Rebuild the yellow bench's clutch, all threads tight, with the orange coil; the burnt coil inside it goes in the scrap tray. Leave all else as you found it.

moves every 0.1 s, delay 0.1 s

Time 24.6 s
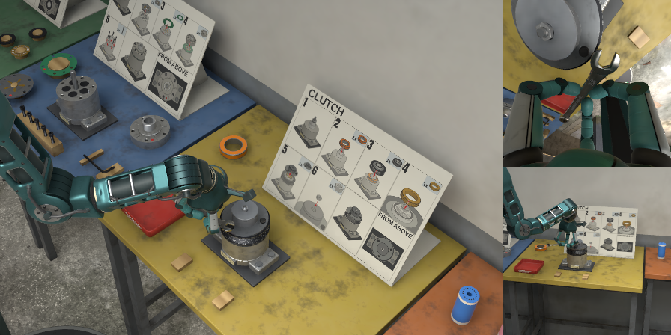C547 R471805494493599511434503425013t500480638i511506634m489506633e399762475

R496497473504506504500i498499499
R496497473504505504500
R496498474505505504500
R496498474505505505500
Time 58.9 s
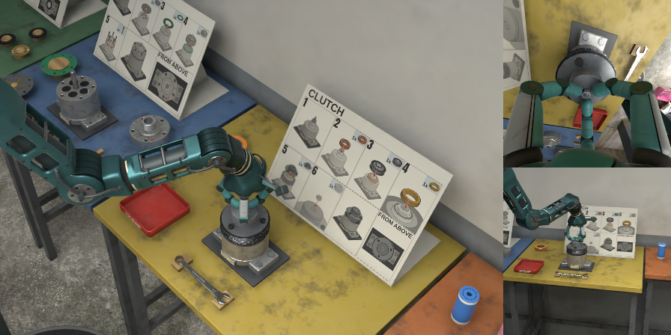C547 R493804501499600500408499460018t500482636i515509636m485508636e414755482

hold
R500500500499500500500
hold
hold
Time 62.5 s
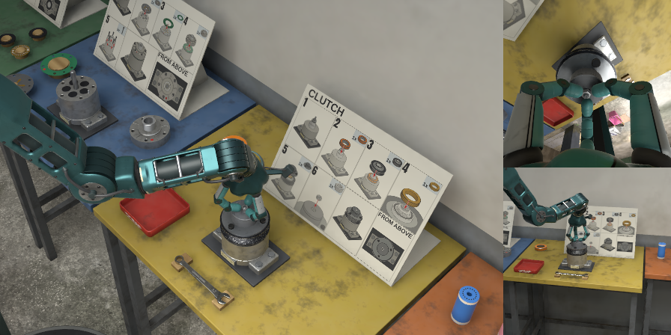C547 R493804501499600500448499415016t500483635i514508636m486508636e421751479

R500500501499555499500t500499501
R500500501499540499500m499500501
R500500501500518499500
hold
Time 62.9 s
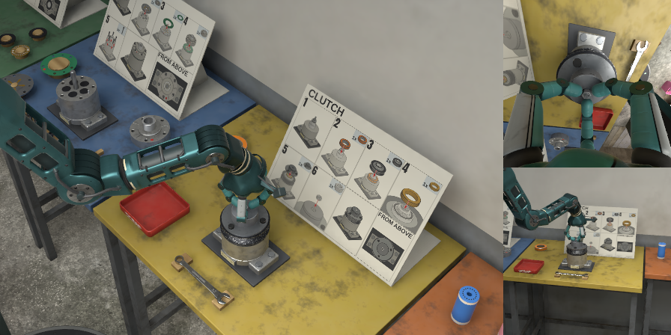C547 R493804501500600500406500465018t500482636i515509636m485509636e413756482

hold
hold
hold
R499500500499498501500t500504501i497498501m504498500
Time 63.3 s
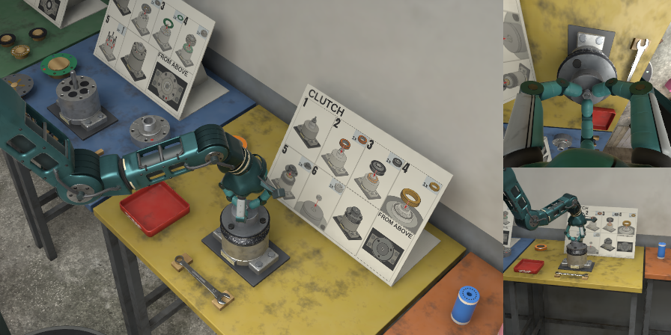C547 R493804501500600501406500465019t500482636i515509636m484509637e412756482

R500500500499497501500t500505501i496498501
R500500500499497500500t500505500m505497500
R500500500500493500500t500505500i495497500m505497500
R500500500500475501500t500499499i495497499m500500499
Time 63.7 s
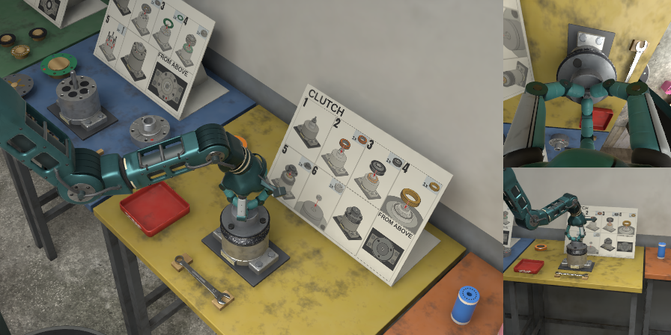C547 R493804501500600499408499461011t500486637i512507637m488507637e413756483

R500501499500456501500t500501498i497498498m503499498
R500501499501446500500t500505496i494497495m506496495
R500500500501443500500t500509495i491495492m510494493
R500500500501443500500t500509494i491495492m510494492
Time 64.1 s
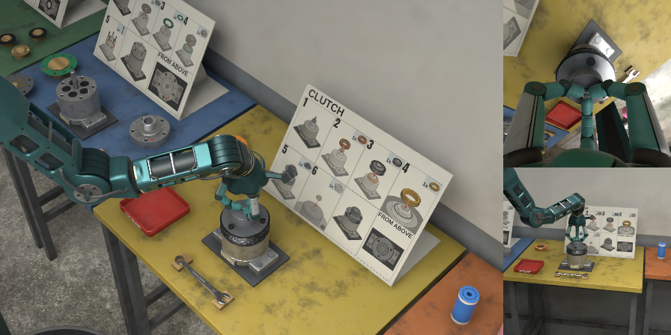C547 R493804501499600499448499414009t500486636i510506636m489506636e418753480

R500500500501444501500t500508495
R500500500501444501500m509494493
R500499500501445500500
R500499500500448500500
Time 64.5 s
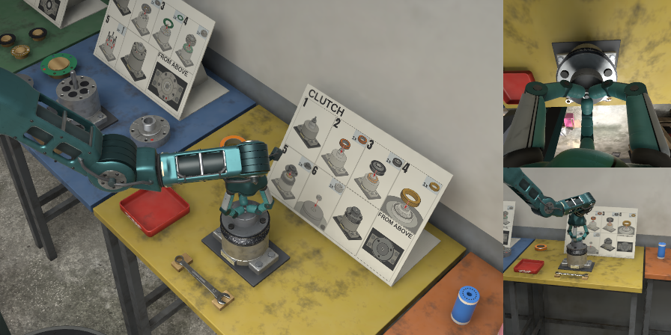C547 R493804501499600499528500404008t500487636i510506636m489506636e431743479

R500500500500451501500
R500499500500464501500
hold
R499499499500496500500t500506496i493495495m507495495
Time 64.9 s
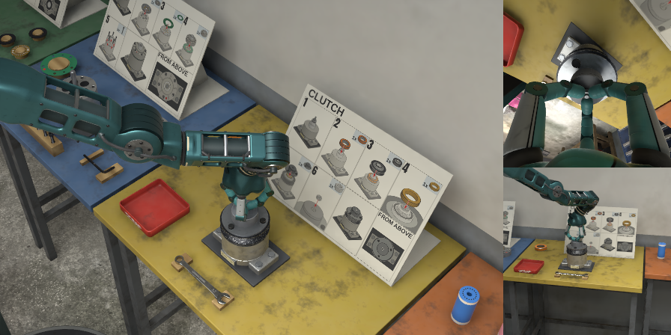C547 R493804501499600499577500436008t500487636i510506636m489506636e444728483

Rt500505497i494496496m506496496
Ri494496496m506496496
Ri493496495m507495495
R500500500500502500500t500503499i497498498m503498498
R500500500500503500500t500499500i499500500m500500499
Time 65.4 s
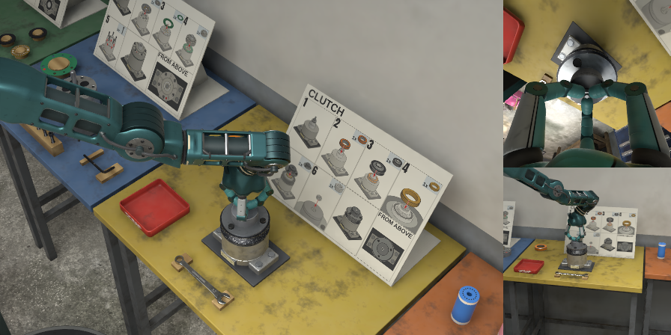C547 R493804501499600499578500437008t500487636i510506636m489506636e445727483

R499500499500504500500i501500500m499500500
R499500499500504500500t500498500i501501500m499501500
R500501500500516500500t500498499i502501499m498501500
R500501500500535500500t500497499i503501499m497502500
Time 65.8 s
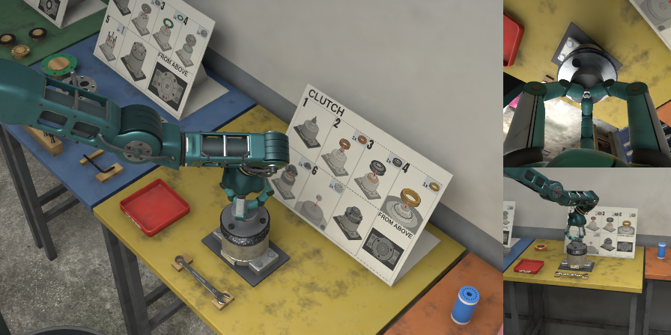C547 R493804501499600499575500433011t500486637i512507637m488507636e444728483

R500501499500550499500
R499500499500555499500
R499499500500556500500
R499500501500556500500
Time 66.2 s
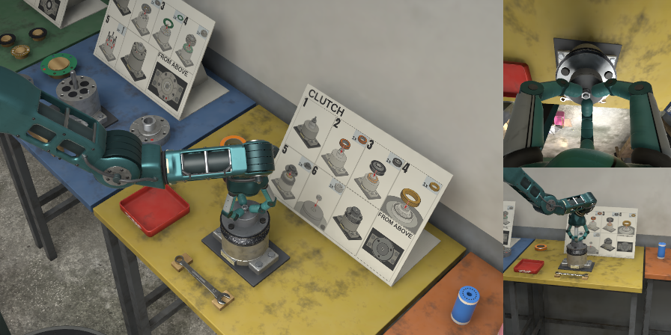C547 R493804501499600499521499402017t500483636i514508636m485508636e432743479

R499500501499556499500t500500501i501501500
R499501501499556499500
R500500501500556499500
R500500500500556499500
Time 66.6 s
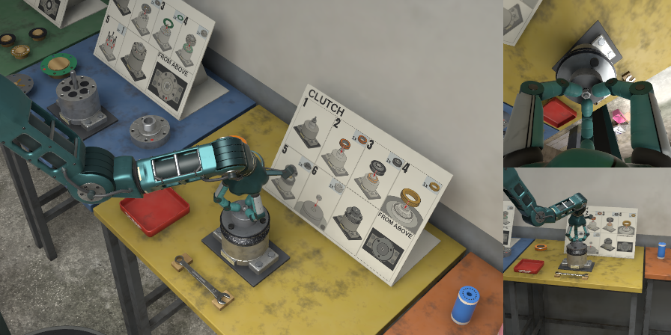C547 R493804501499600499442499418018t500483636i515509636m485509636e418753480

R500500500500544499500
R500500501500522499500
R500500501499506500500
hold
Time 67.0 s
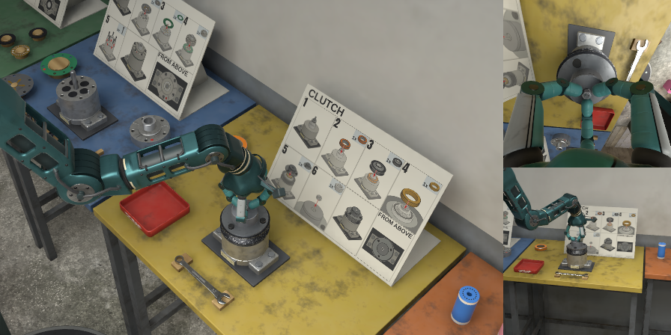C547 R493804501500600500406500465018t500483637i515509636m485509636e413756482

hold
R500500499500498500500t500505500i496498500m504498500
R500500500500497500500
R500500500500496500500t500505500m504498500
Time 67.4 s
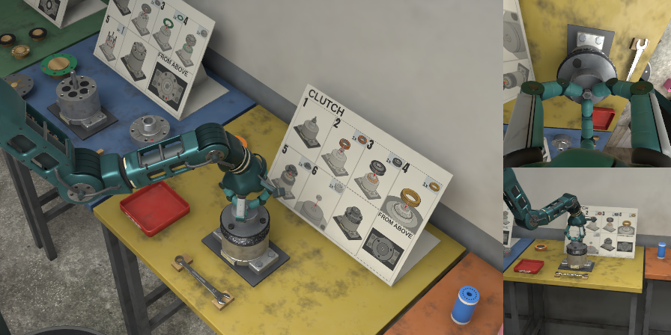C547 R493804501500600500406500465017t500483637i515509636m486508636e413756483

R500500500500493500500t500499500i496498500m501500500
R499500499500475501500i496498500
R499501499500456501500t500502498i498499499m503498498
R500500500501446500500t500507496i496497496m507496495
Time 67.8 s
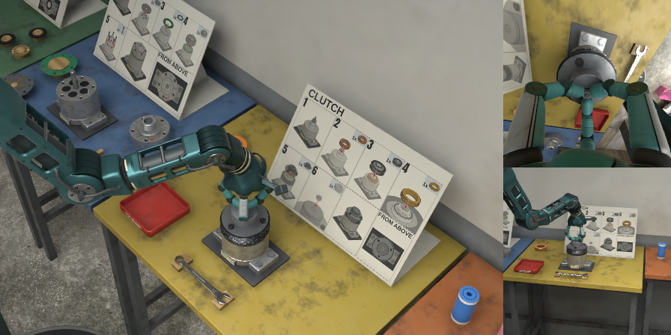C547 R493804501499600499414499449011t500485637i511506637m488507637e414755482

R501500500501444500500t500510494i492496493m510494492
R501500500500443500500i492495493m510494493
R500500500500444500500
R500499500501444501500i492495494m509494494
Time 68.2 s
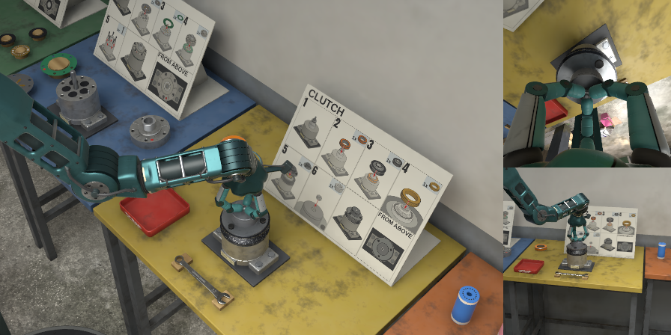C547 R493804501500600499477499403008t500487636i510506635m489506635e423750479

R501499499501444501500m508495494
R501499500500447501500m508495494
R501499500500450500500
R500499500500465500500
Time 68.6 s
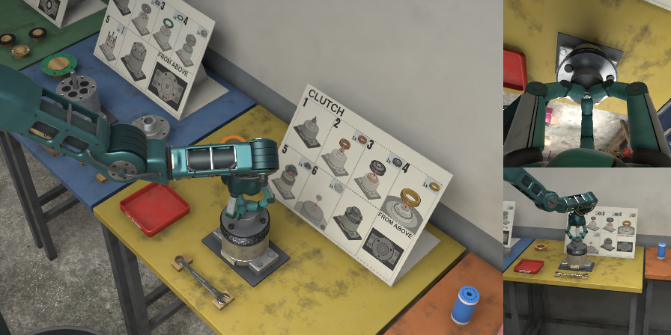C547 R493804501500600499554500416008t500487636i511506635m490506635e438736481

R500499500500484500500
Rt500507496i492495494m508495495
Rt500505497i495496496m505496497
Ri495496496m505496497
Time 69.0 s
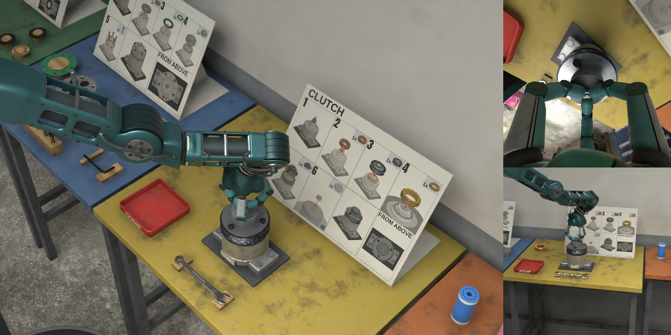C547 R493804501500600500578500437008t500488636i511506635m490506636e444728483

Ri495496496m505496497
Ri495496495m505496496
R501499500
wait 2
R501499500500501500500t500503498i496497497m504497498
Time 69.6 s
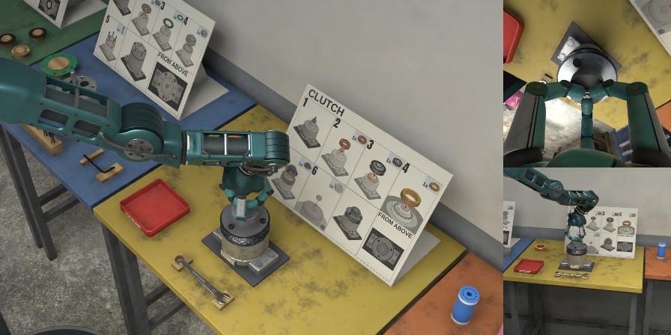C547 R493804501500600499578500437008t500487636i511506636m489506636e444727483

R501499500500503500500t500501499i499499499m501499499
R501499499500504500500t500499500i501500500m499500500
R501500499500507500500t500499500i502501500m499501500
R501501500500524500500t500498500i502501500m498501500
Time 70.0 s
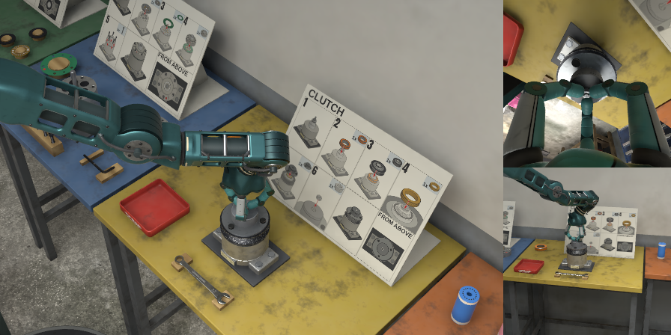C547 R493804501500600499575500433011t500486637i511507636m488507636e444728483

R500501500500542500500t500498499i503502500
R499500499500552500500t500498499m497501499
R499500499500556499500t500498499
R499500500500557499500
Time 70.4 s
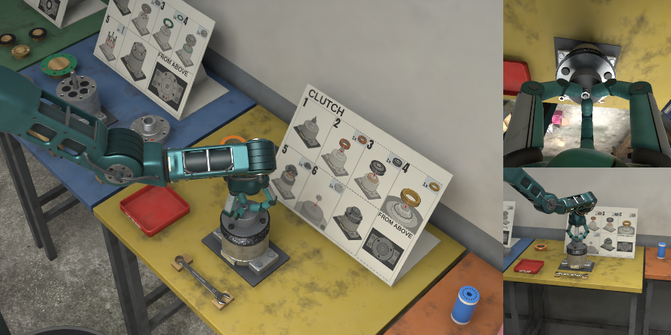C547 R494804501499600499523499403016t500483636i514508636m486508636e434740480

R498501501500556500500
R499501501500556500500
R499501501500556499500i501500501m500500501
R499500501499556499500
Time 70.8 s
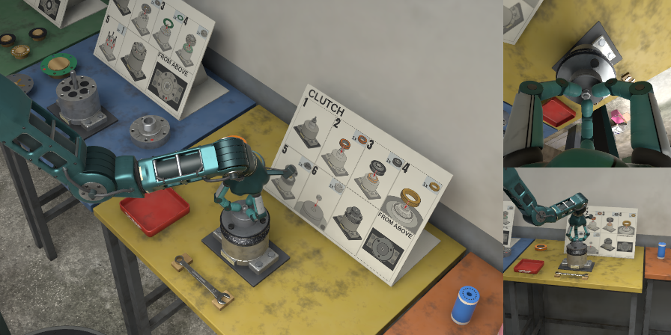C547 R494804501499600499444499417018t500482636i515508636m485509636e421751479

R499500500499553499500t500500501
R500500501500535499500
R500500501500514499500
hold
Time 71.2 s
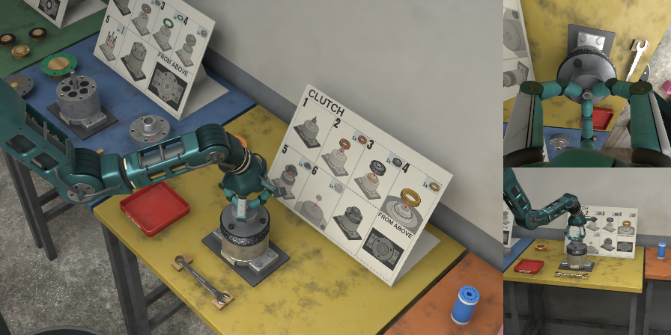C547 R493804501500600500406500465019t500482637i515509637m485509637e413756482

hold
hold
hold
R499501500
hold
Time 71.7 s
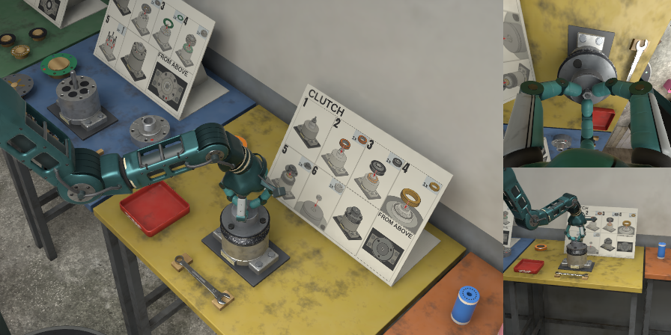C547 R494804501500600499406500465019t500482637i515509637m485509637e413756483

hold
hold
R500500500500499501500t500505500i496497500m504497500
R500500500501497501500
R500500500501497500500t500505500i495497500m505497500
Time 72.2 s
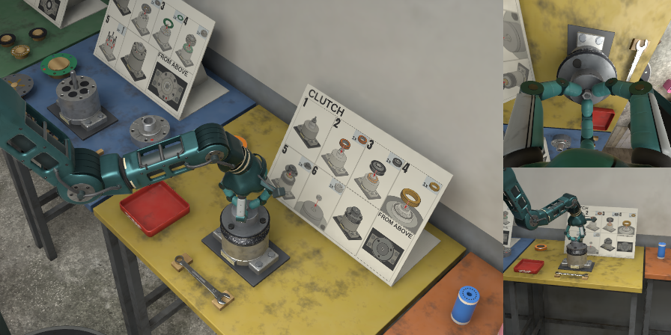C547 R493804501499600499407499464017t500483637i515508637m486508637e413756483

R500500500500493500500t500505500i495497500m501500500
R500500499500475500500t500501499i498499498m503499498
R500500499500456500500t500503496i494497495m506496495
R500500499501446500500t500505495i492495493m509495493
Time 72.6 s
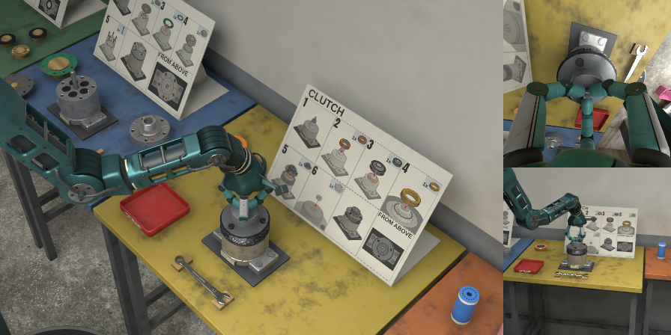C547 R493804501499600500414499449010t500487638i511506638m488507637e414755482

R500500500501444500500t500506495i492495493m509495493
R500499500501444500500t500507495i491495493m509495493
R500498500501444500500m509494493
R500498499501444501500
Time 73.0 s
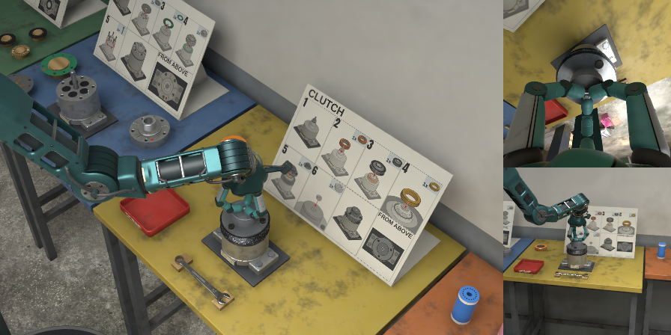C547 R493804501500600499477499403008t500487636i510506636m489506636e423750479

R500498499500444501500
R500498500500446500500m509495494
R500498500501449500500
R500498500501465500500
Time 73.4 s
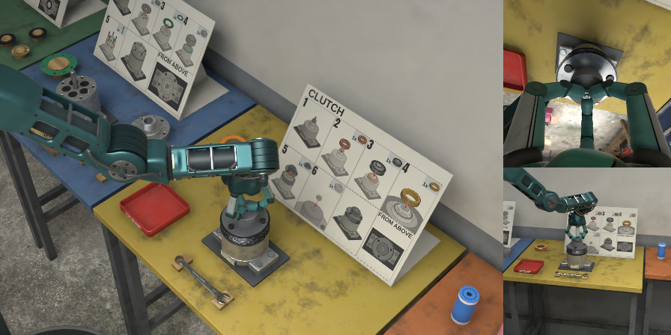C547 R493804501500600499554500416008t500487636i510506636m490506635e438736481

hold
Rt500506496i492495494m508495494
Rt500504497i494496496m506496496
Ri494496496m506496496
Rm506496496
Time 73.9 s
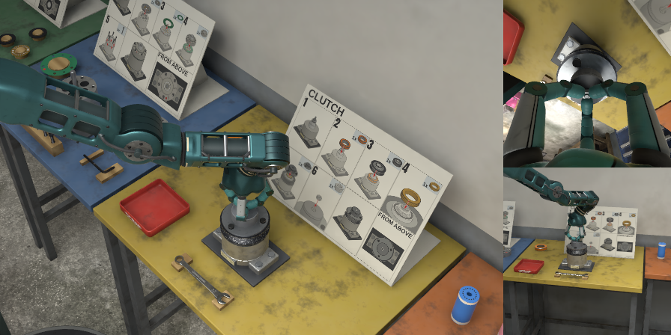C547 R493804501500600500577500436008t500487636i510506636m489506636e444728483

hold
R500498499
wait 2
R500498499500501500500t500504498i495496496m505496496
R500498499500502500500t500502499i498498498m502498498
R500499499500503500500t500499500i500500499m499500500
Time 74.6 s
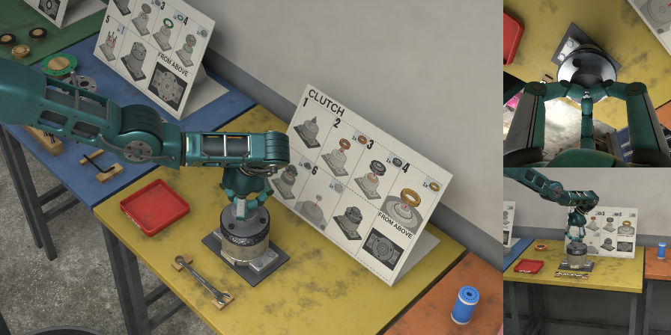C547 R493804501500600500577500436008t500487636i510506637m489506636e444728483

R500499500500507500500i501501500
R500500500500524500500t500498499i502501500m498501500
R500500500500542500500t500498499i502501500m498501500
R499501499500553500500t500497500i503502500m497502500
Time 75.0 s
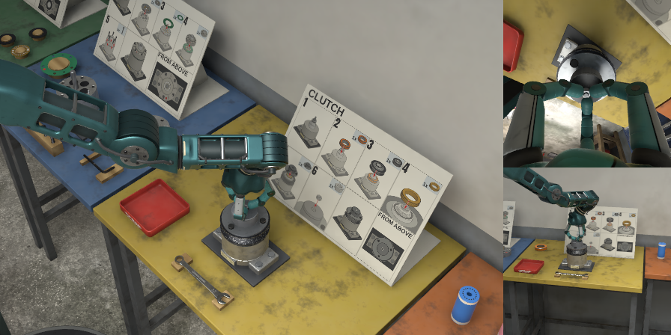C547 R494803501500600500565500424011t500485636i512507637m488507637e441732481

R499500500500556500500t500497500
R499501500500556500500t500498500
R499500501500556500500t500499500i501501500
R499500501500556500500t500501501
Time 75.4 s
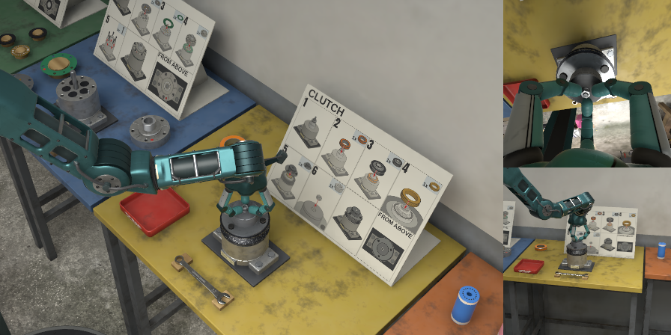C547 R494803500499600500492500400018t500482636i514508637m485508637e427747479

R499500501500556500500
R499501501499556500500
R500501500499554499500
R501500501500536499500
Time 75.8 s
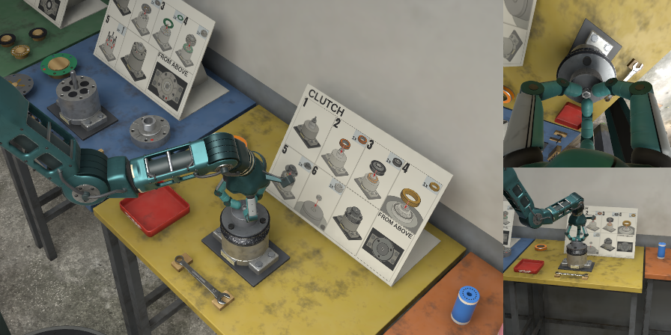C547 R493804501498600500422499438018t500482637i515509637m485509637e415755481

R500500501500514499500
hold
hold
hold
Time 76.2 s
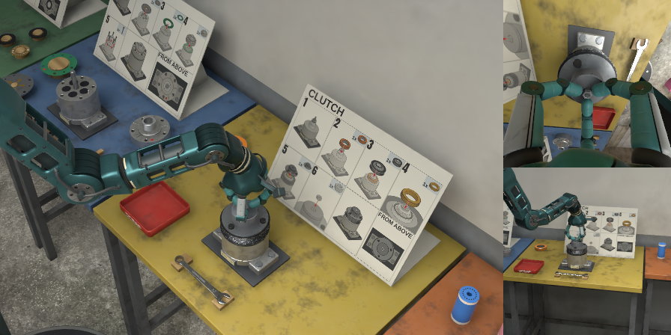C547 R493803501500600500406500466018t500483637i515509637m485509637e413756482

hold
hold
R499501500
hold
hold
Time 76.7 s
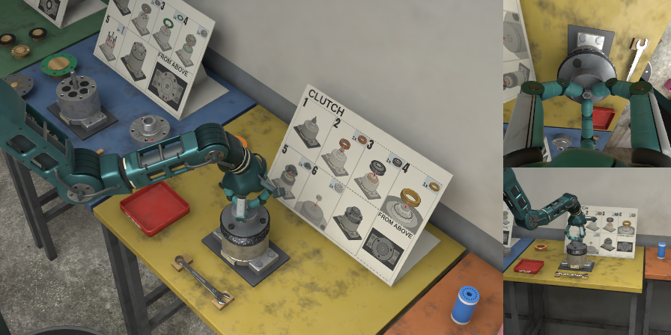C547 R493804501500600500406500465018t500483637i515509637m485509637e413756483

R500500500
hold
Rt500505500i496497500m505497500
R500500500500498501500
R500500500500497501500t500505500i496497500
R500500500500497500500t500499500i495497500m500500499
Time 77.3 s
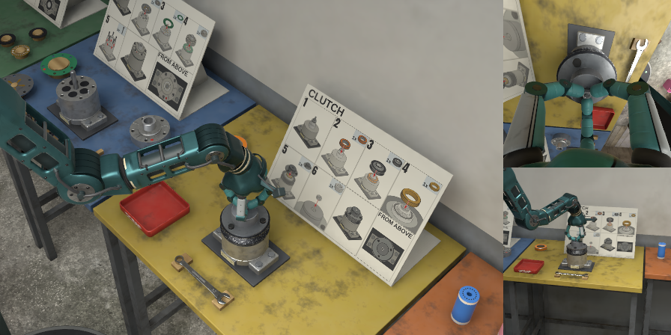C547 R493804501499600500407499464011t500486637i512507637m488507637e413756482

R500500500500487500500t500501499i498499499m503498498
R500500500500467500500t500504496i495497495m507496495
R500500500500451500500t500507496i493496494m509495494
R501500500500445500500t500507496i492496494m509495494
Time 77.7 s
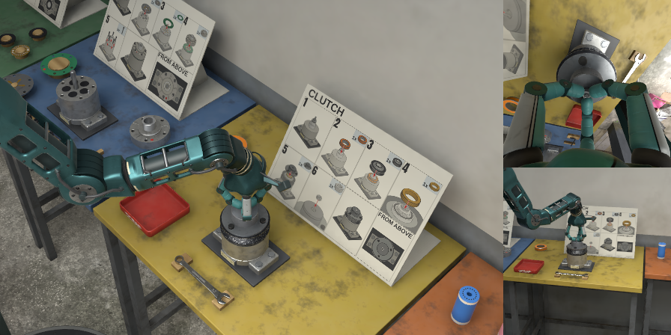C547 R493804501499600499423499436009t500486636i511506636m489506636e414755481

R501500500501443500500t500507496i492495494m509495494
R501500500501444500500i491494493m510494493
R501500500501444500500
R501500500501444501500
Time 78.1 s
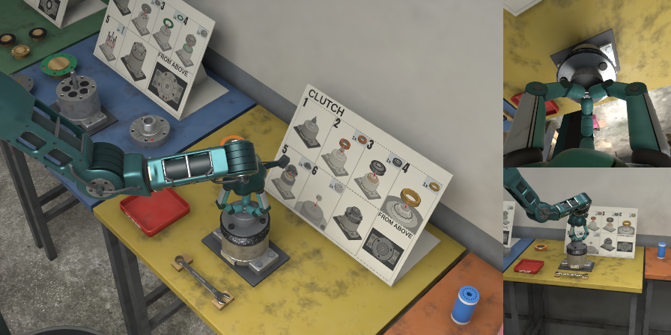C547 R493804501500600499495499400008t500487636i510506636m490506636e425748479

R501499500500445501500t500507495
R501499500500447500500
R501499500500455500500
R500499500500473500500
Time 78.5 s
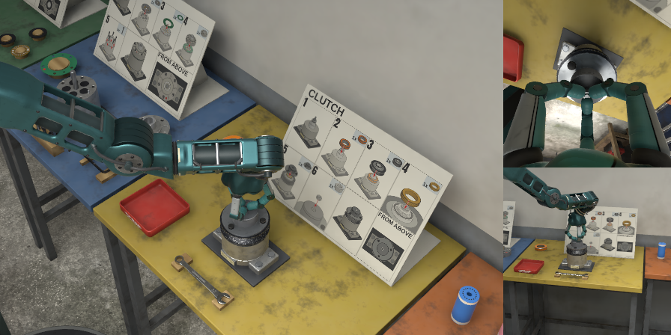C547 R493804501500600500567500425007t500488636i510506636m490506636e439734481

hold
Rt500505497i493496494m507495495
Rt500504497i494496495m506496496
Rm506496496
Rm506496496
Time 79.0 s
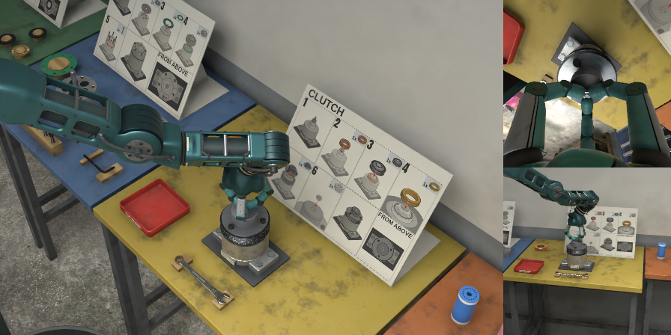C547 R493804501500600500577500436008t500487636i511506636m489506636e444728483

R501499500
hold
hold
R501499500500501500500t500503498i496497496m504497497
R501499500500503500500t500501499i499499499m501499499
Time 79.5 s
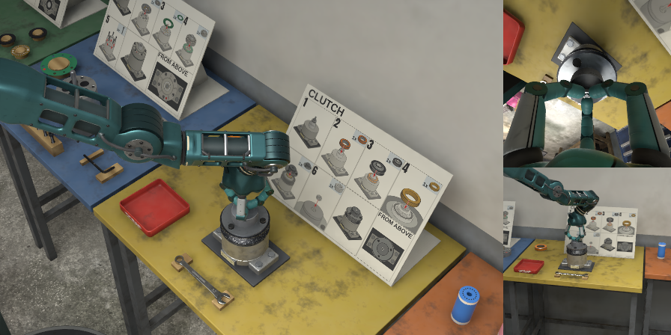C547 R493804501500600500577500436008t500487636i510506636m489506636e444727483

R501499500500504500500t500499500i501500500m499500500
R500500500500507500500t500499500i502501501
R500500500500524500500t500498499i502501500m499501499
R500500500500542500500t500497499i503502500m498501499
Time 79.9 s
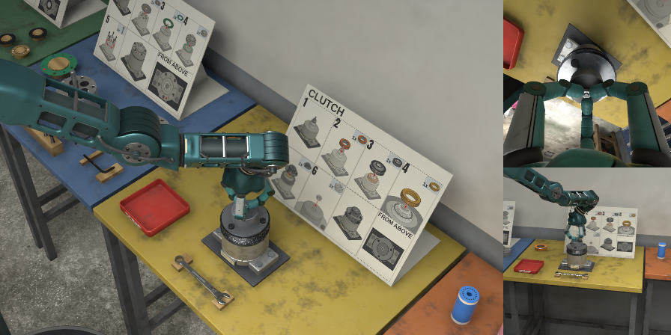C547 R494803501500600500570500429011t500485636i511507636m488507637e443729482

R500501499500552500500t500497500i503502500m497502500
R499501500500555500500t500497500m498501500
R498500500500556500500t500499500
R499500500500557500500m499501500
